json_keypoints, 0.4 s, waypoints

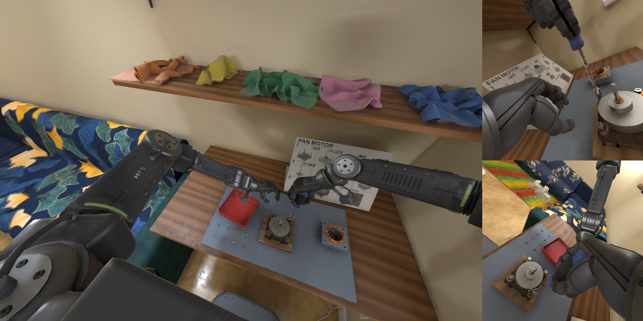R 473 -65 248, -9 -1 -100, -7 100 -1, 20, tips 12 19 104, 19 51 104, 5 52 105, -9 36 47, -18 35 43. L 520 21 141, -3 -42 -91, -52 78 -35, 26, tips 12 -20 104, 20 -59 106, 5 -58 105, -8 -34 55, -18 -33 50. Base. Camera 132 27 753, 66 23 -71, 33 -94 0
{"right": {"points": [484.4, -63.3, 367.3, 474.7, -85.0, 248.0, 471.8, -44.7, 247.8], "thumb": [11.6, 18.8, 103.9], "index": [19.2, 51.1, 104.4], "middle": [4.7, 52.4, 105.3], "ring": [-8.7, 35.7, 47.3], "little": [-18.3, 35.1, 42.7]}, "left": {"points": [524.0, 71.5, 249.1, 508.2, 38.5, 132.6, 531.9, 2.7, 148.5], "thumb": [12.2, -20.2, 104.2], "index": [19.9, -58.7, 105.6], "middle": [5.3, -58.4, 105.1], "ring": [-8.5, -33.8, 55.4], "little": [-18.1, -33.1, 50.3]}, "base": [0.0, 0.0, 0.000]}

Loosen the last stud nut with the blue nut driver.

{"right": {"points": [484.3, -66.1, 370.5, 469.4, -74.1, 251.0, 479.3, -50.8, 250.9], "thumb": [12.6, 31.8, 101.9], "index": [19.6, 49.7, 104.5], "middle": [4.4, 43.7, 102.0], "ring": [-9.0, 35.0, 47.0], "little": [-18.0, 35.1, 42.6]}, "left": {"points": [523.8, 71.5, 249.3, 508.0, 38.5, 132.7, 531.8, 2.6, 148.7], "thumb": [12.3, -20.1, 104.2], "index": [20.0, -58.9, 104.8], "middle": [5.3, -58.6, 104.9], "ring": [-8.5, -33.8, 55.5], "little": [-17.7, -32.8, 49.5]}}
